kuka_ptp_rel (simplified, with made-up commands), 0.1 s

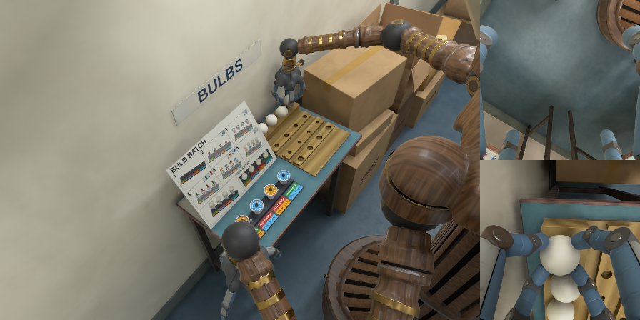R joints 38 76 -96 70 79 -79 -105, 814 -290 74, 1 0 -100, -74 67 0, 47, tips 0 -33 178, 33 0 178, 0 33 178, -33 0 178. L joints -66 -66 102 139 82 -116 111, 319 538 260, 0 0 -100, 0 -100 0, 195, tips 0 110 179, 110 0 179, 0 -110 179, -110 0 179. Torso joints 358. Base. Camera 52 723 1219, 48 -40 -78, -74 -66 -11

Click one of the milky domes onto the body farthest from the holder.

R: PTP_REL {A1 0.37, A2 0.54, A3 0.51, A4 1.45, A5 0.16, A6 -0.91, A7 0.90}
R: GRIP(31.8)
